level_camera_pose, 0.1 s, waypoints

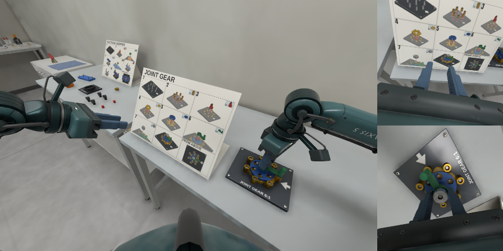R 251 367 259, 0 100 -1, -84 0 -55, 33. L -206 250 317, 55 57 61, 74 0 -67, 32. Base. Camera 1294, 0 64 77, 100 0 0
R563592315500600499416500445033 L449562329555557561574500433032 B500500500

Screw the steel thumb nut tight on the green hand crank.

R563592315499600500404499529000 L449562329556557560573499432032
